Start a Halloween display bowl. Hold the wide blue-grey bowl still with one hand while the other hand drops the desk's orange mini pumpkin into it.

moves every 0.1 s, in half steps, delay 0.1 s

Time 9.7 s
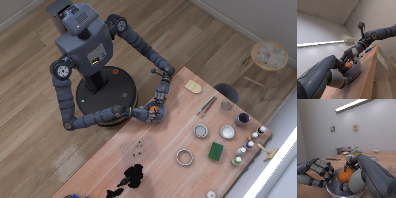C565 R494863393572557540568456442048t515515624i521576625m504580625r488575621l473575609e366868375 L498869408474562426521578559002t515463624i521444625m505447626r487442622l472448609e480886519

R500500500t500504500i500499500m500498500r500499500
Rt500499500i500501500m500501500r500501500l500501500
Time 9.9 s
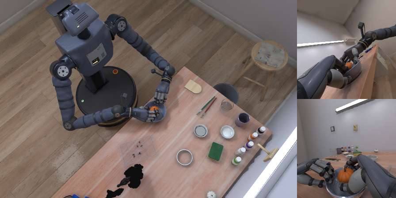C565 R494863393572557540568456442049t515514624i521576625m504580626r488575622l473575609e366868375 L498869408474562426521578559002t515463624i521444625m505447626r487442622l472448609e480886519

Rt500498500i500502500m500502500r500503500l500503500
Rt500497500i500503500m500504500r500504500l500504500
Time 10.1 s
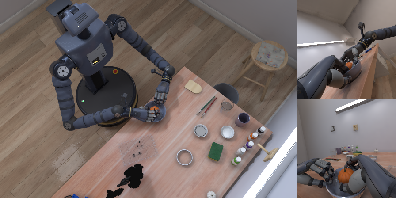C565 R494863393572557540568456442052t515513624i521578625m504582626r487576622l473577609e366868375 L498869408474562426521578559002t515463624i521444625m505447626r487442622l472448609e480886519

Rt500496500i500504500m500505500r500505500l500505500
Rt500492500i500510500m500508500r500512500l500513500
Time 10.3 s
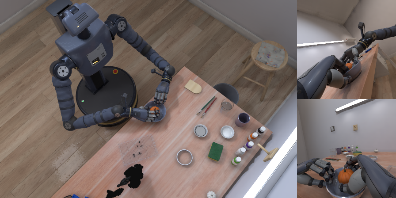C565 R494863393572557540568456442055t515512624i521579625m504584626r487578622l473579609e366868375 L498869408474562426521578559002t515463624i521444625m505447626r487442622l472448609e480886519

Rm500505500
hold
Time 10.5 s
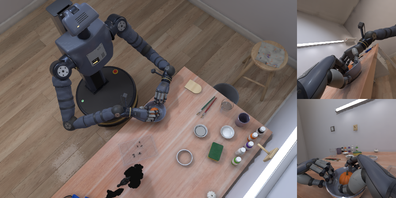C565 R494863393572557540568456442066t515507624i521586625m504589626r487587622l472589609e366868375 L498869408474562426521578559002t515463624i521444625m505447626r487442622l472448609e480886519

Rl500502499
R498498501
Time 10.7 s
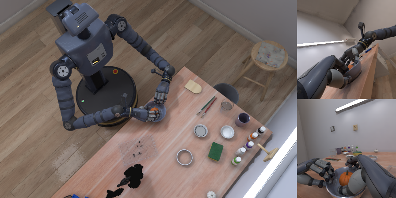C565 R494863393572557540568456442068t515505624i521588625m504589626r487589622l473589609e366868375 L498869408474562426521578559002t515463624i521444625m505447626r487442622l472448609e480886519

R496488498
R489474494
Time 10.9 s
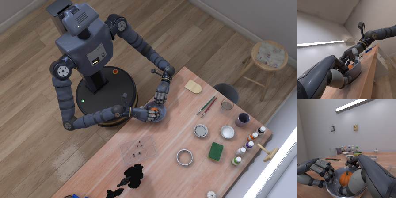C565 R493863393572558540568456442068t515505624i521588625m504589626r487589622l473588610e366868375 L498869408474562426521578559002t515463624i521444625m505447626r487442622l472448609e480886519

R482462492
R475454490t500496500i500504500m500503500r500504500l499506498 Lt500491497i500505498m500503498
